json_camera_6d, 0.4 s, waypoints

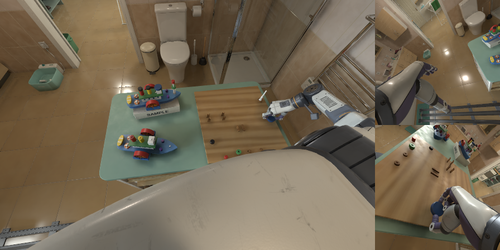R 460 -32 797, 1 50 87, -100 -7 5, 20, tips 17 22 106, 17 71 108, 6 44 66, -10 40 58, -21 39 53. L -578 87 152, 0 50 87, 39 80 -46, 96, tips 15 12 123, 21 -106 124, 4 -106 125, -13 -107 122, -28 -104 102. Base. Head -23 60. Camera 706, 0 -50 -87
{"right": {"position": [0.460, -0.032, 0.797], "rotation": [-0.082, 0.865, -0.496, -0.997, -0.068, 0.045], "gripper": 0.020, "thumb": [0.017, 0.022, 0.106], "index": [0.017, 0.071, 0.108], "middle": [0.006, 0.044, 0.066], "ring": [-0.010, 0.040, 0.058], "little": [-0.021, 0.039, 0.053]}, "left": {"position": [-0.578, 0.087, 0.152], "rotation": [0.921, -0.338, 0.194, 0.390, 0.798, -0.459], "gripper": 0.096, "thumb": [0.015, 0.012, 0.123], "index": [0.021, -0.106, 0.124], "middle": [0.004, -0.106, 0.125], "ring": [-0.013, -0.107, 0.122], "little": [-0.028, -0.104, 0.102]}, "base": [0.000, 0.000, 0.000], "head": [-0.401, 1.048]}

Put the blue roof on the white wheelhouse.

{"right": {"position": [0.407, -0.058, 0.724], "rotation": [0.149, 0.855, -0.496, -0.989, 0.128, -0.075], "gripper": 0.006, "thumb": [0.017, 0.029, 0.104], "index": [0.018, 0.063, 0.105], "middle": [0.006, 0.045, 0.063], "ring": [-0.010, 0.041, 0.057], "little": [-0.021, 0.040, 0.051]}, "left": {"position": [-0.578, 0.087, 0.152], "rotation": [0.921, -0.339, 0.194, 0.390, 0.798, -0.459], "gripper": 0.096, "thumb": [0.015, 0.012, 0.123], "index": [0.021, -0.106, 0.124], "middle": [0.004, -0.106, 0.125], "ring": [-0.013, -0.107, 0.122], "little": [-0.028, -0.104, 0.102]}, "base": [0.000, 0.000, 0.001], "head": [-0.399, 1.048]}
